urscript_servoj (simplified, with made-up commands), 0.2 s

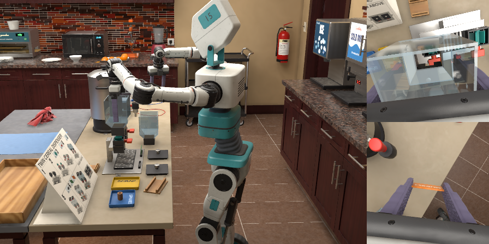R joints 114 51 -109 85 -87 90 -101, 546 -367 1064, 14 -15 -98, -74 -67 0, 63. L joints 102 46 -85 88 98 -105 60, 498 270 1091, -1 0 -100, 30 -96 0, 110. Torso joints 398. Base. Camera -427 1995 1713, 30 -90 -32, -95 -32 0
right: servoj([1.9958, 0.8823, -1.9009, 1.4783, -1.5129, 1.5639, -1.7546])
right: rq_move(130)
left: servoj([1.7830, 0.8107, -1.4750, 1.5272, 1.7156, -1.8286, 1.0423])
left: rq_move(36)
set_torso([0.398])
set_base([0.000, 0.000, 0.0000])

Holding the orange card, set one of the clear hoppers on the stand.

right: servoj([1.9959, 0.8837, -1.9007, 1.4805, -1.5128, 1.5637, -1.7538])
right: rq_move(142)
left: servoj([1.7691, 0.7824, -1.4907, 1.5050, 1.7022, -1.7934, 1.1042])
left: rq_move(52)
set_base([0.000, 0.000, -0.0003])
